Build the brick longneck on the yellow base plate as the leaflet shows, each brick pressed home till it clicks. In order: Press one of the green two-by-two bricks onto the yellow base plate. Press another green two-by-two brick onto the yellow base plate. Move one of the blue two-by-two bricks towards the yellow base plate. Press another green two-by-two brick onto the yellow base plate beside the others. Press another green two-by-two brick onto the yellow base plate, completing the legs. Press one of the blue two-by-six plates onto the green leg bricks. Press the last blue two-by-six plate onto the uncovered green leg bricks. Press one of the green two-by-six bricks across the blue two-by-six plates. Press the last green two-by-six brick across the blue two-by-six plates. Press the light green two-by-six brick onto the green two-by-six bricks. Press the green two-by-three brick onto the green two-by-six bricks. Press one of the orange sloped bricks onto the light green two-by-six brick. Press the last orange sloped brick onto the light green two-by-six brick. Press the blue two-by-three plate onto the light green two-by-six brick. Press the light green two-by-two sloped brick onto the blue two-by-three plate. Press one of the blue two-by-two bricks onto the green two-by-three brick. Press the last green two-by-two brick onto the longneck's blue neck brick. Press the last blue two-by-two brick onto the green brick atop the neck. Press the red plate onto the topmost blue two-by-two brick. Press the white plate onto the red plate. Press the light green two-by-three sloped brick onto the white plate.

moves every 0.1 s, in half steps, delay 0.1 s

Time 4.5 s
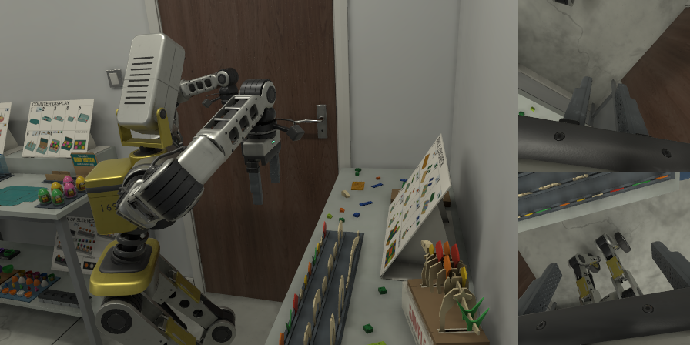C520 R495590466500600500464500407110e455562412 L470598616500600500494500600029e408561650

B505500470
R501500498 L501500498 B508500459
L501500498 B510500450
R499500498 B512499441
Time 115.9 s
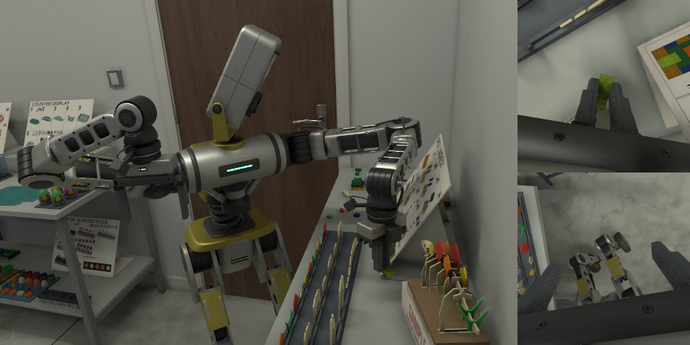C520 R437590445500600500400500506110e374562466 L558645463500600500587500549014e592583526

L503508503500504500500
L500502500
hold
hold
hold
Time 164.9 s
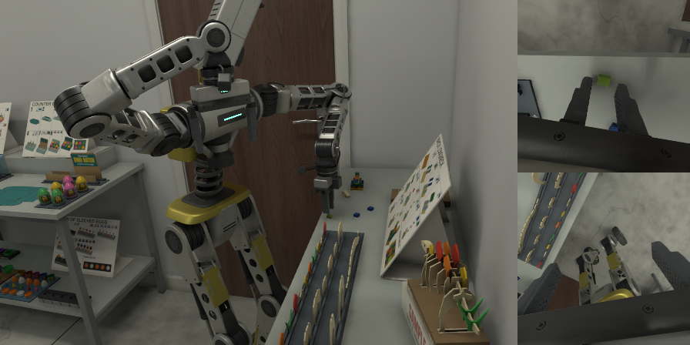C520 R476560462500600500410500457110e411532450 L544655569501600500553500585029e567572632

L500526500
L500528500
L500520500
L498512501
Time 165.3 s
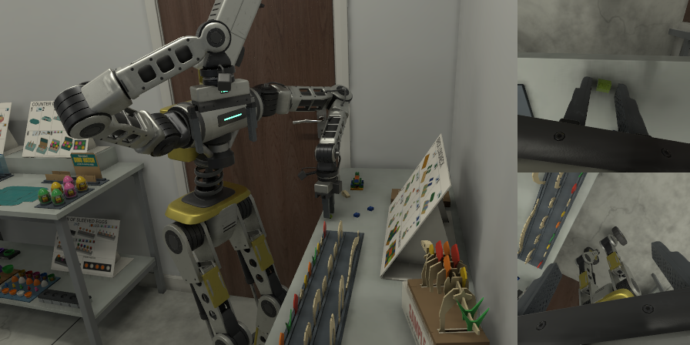C520 R476560462500600500410500457110e411532450 L545660569501600500552500585029e567574630

L500506500501500502471
hold
hold
hold
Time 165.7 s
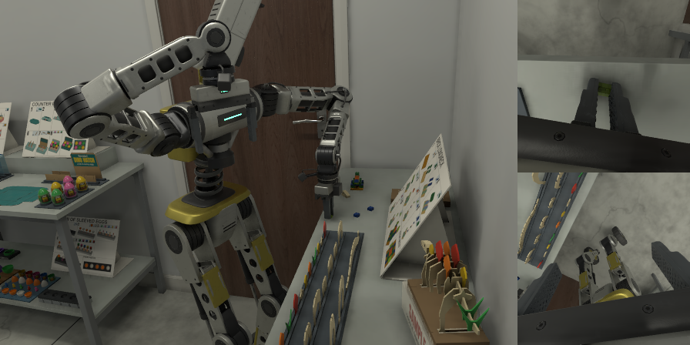C520 R476560462500600500410500457110e411532450 L544661569500600500552500585015e567575630

L501498502
L504486507500504500500
L510472516500510500500
L524470537500522500500
L540472558500534500500
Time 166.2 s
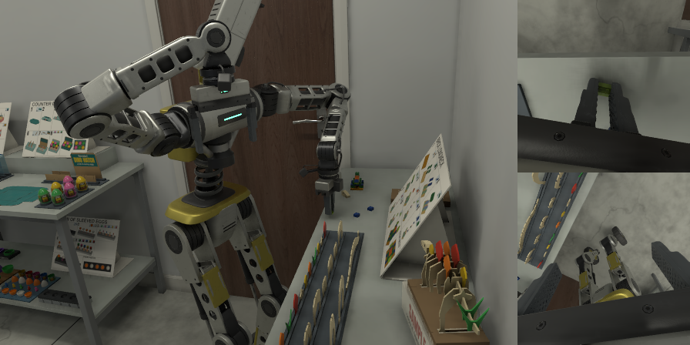C520 R476560462500600500410500457110e411532450 L546658571500600500555500583015e566573633

L550474571500546500500
L554472577500556500500
L554470579500562500500
L554472579500566500500
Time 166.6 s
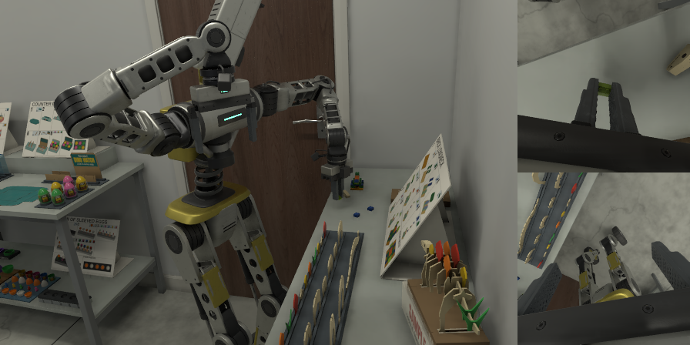C520 R476560462500600500410500457110e411533450 L557651587499600500582501557015e555567650

L554474579501568498500
L554474579501568498500e435494544
L555476581502564499500e444498538
L555482581500560500500e455498526
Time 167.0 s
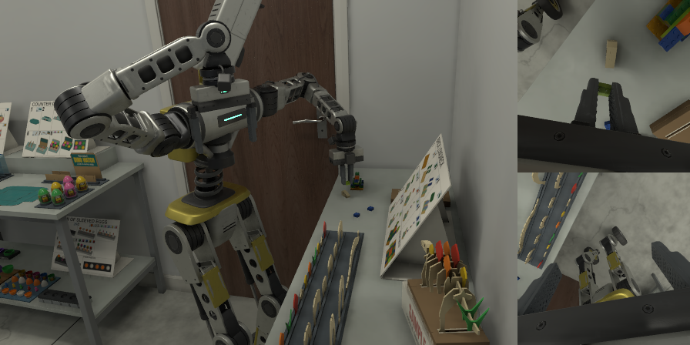C520 R476560462500600500409500458110e411533450 L569645604500600500599500512015e540564663

L551492573500552500500e469496517
L543504561500542500500e484498509
L530516542502530499500e497500503
L517522524501518498500e504500499
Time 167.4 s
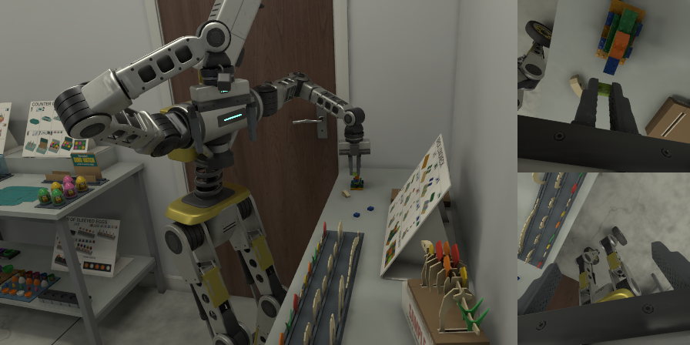C520 R476560462500600500410500457110e411533450 L579644618499600500597500477015e533563667

L507516511499510498500e504500499
L503508503e504500499
Le502502499
hold
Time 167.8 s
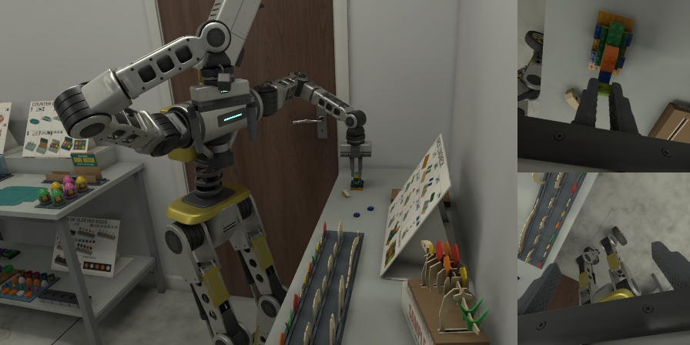C520 R476560462500600500410500457110e411533450 L580647621500600500596500471015e533563667

hold
hold
L499506502
L499514502498500501500
L501516502
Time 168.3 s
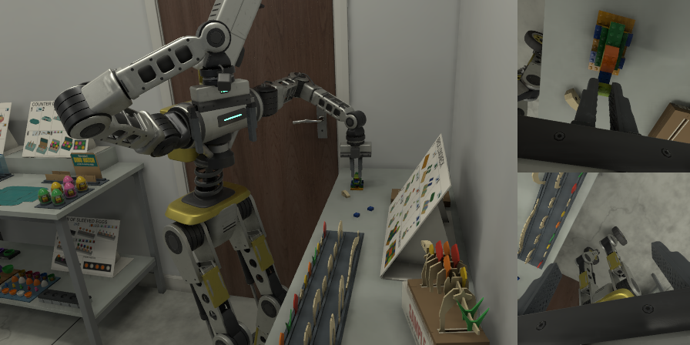C520 R476560462500600500410500457110e411533450 L580648621500600499596500471015e533563667

L500514500
L500512500
L500510500
L500506500
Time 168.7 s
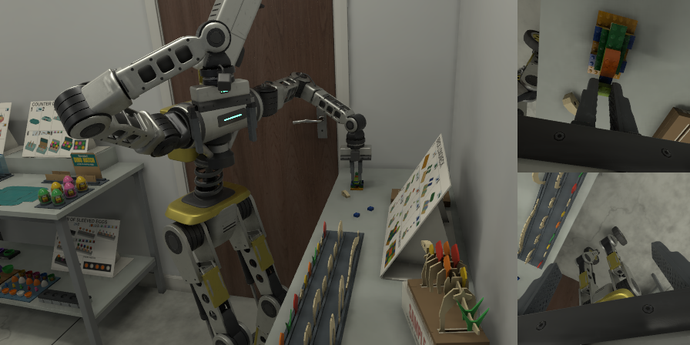C520 R476560462500600500410500457110e411533450 L580651621500600499596500471015e534563667

hold
hold
L499510502502500501500
L497514503
L497518505
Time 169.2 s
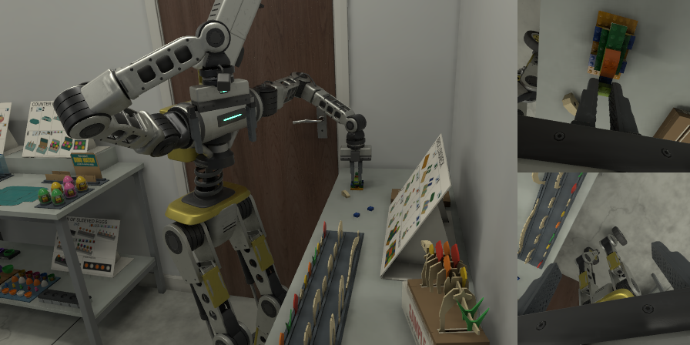C520 R476560462500600500410500457110e411533450 L580651621500600500596500471015e535563666

L497520505
hold
L497518505502500501500
L499512502
L500506500500500500500
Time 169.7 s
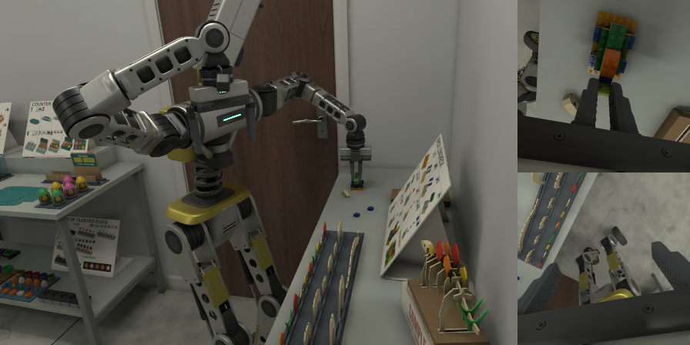C520 R476560462500600500410500457110e411533450 L580651621500600500596500471015e535563666

L500504500
hold
hold
L500498500
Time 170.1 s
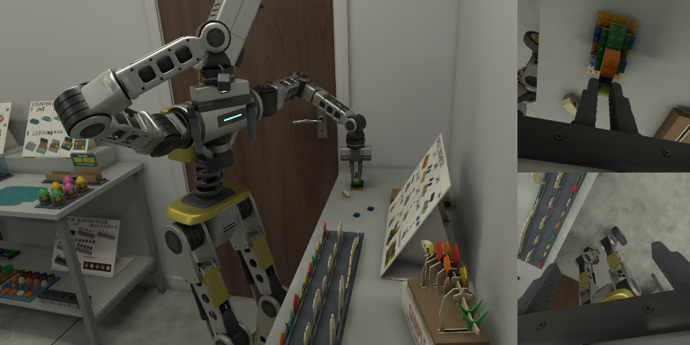C520 R476560462500600500410500457110e411533450 L580651621500600500596500471015e535563666

L500494500
hold
L500500500498500501500
L500506500
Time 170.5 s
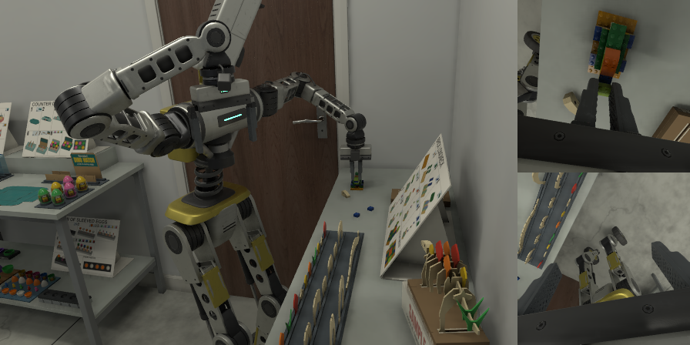C520 R476560462500600500410500457110e411533450 L580650621500600500596500471015e534563667

L500510500
hold
hold
L500506500
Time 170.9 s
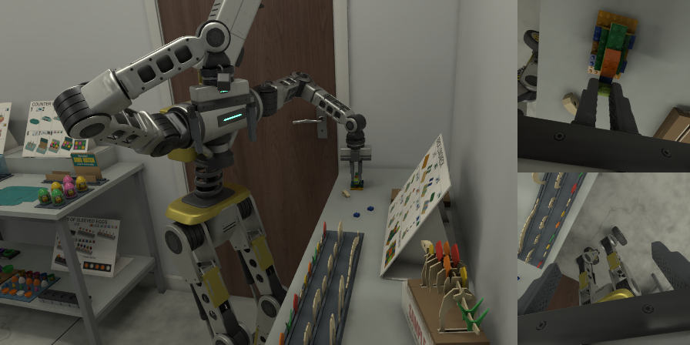C520 R476560462500600500410500457110e411533450 L580651621500600499596500471015e535563666

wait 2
L500500500
L500496500
L502494499
L500498500
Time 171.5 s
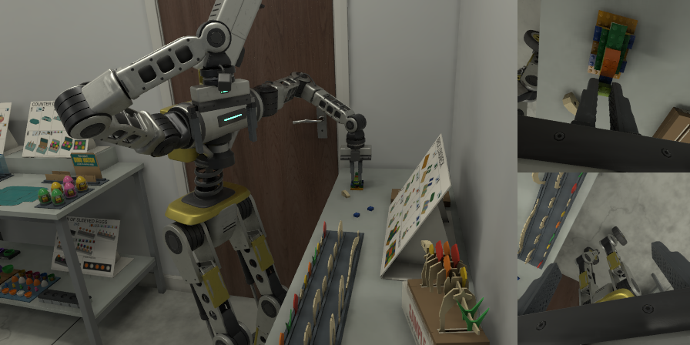C520 R476560462500600500409500457110e411533450 L580651621500600499596500471015e535563667

L500506500
L500510500
hold
L500504500
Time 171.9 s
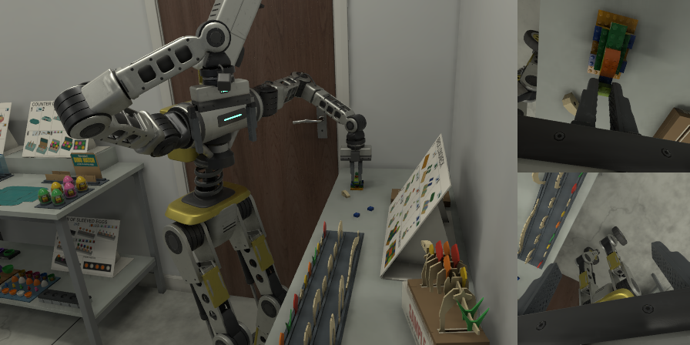C520 R476560462500600500410500457110e411533450 L580651621500600499596500471015e535563666

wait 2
L500510500502500499500
L499514502502500501500
L497516505502500501500
L497518505
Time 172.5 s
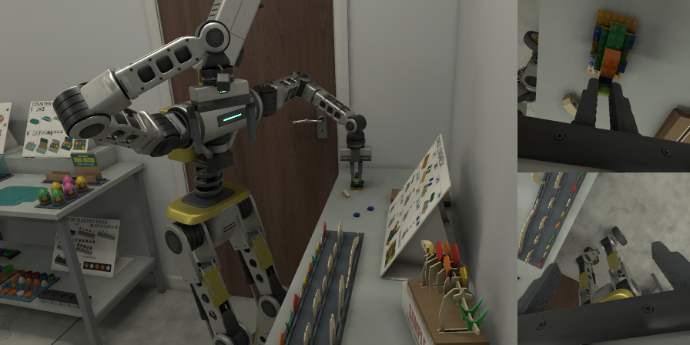C520 R476560462500600500410500457110e411533450 L580652621500600500596500471015e535563666

hold
hold
L499510502
L500504500500500500500
L500502500
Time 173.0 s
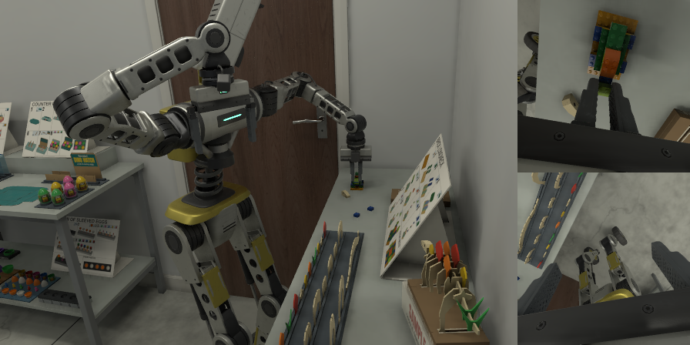C520 R476560462500600500410500457110e411533450 L580652621500600500596500471015e536563666

L500502500500500500510
L500502500500500500507
hold
hold
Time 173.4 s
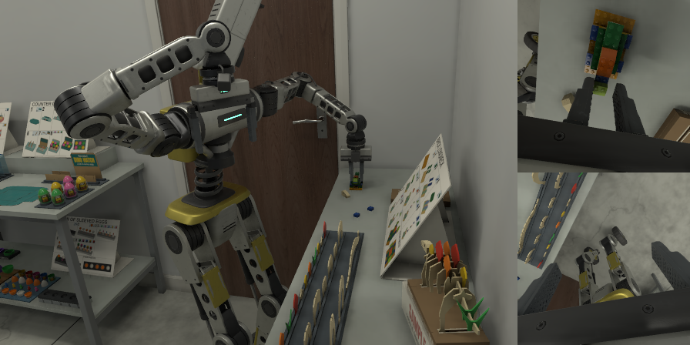C520 R476560462500600500410500457110e411533450 L580651621500600500596500471025e535563666

L499498498
L498482494498498501500
L498466486498494501507e489504507
L491470457498480501500e507506496
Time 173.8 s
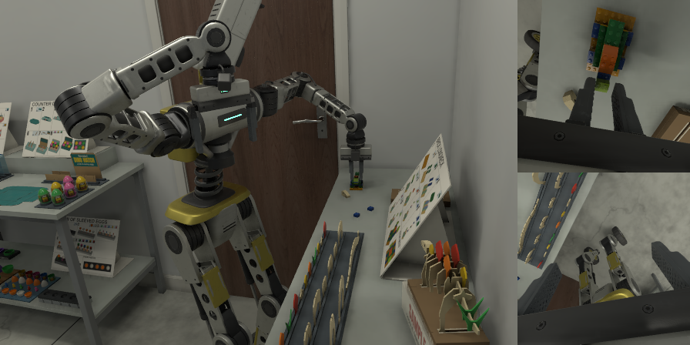C520 R476560462500600500410500457110e411533450 L580649620500600500596500472024e535563666

L482484426500466500500e530506480
L479496406500452500500e553506467
L477502399500442500500
L474506395500436500500
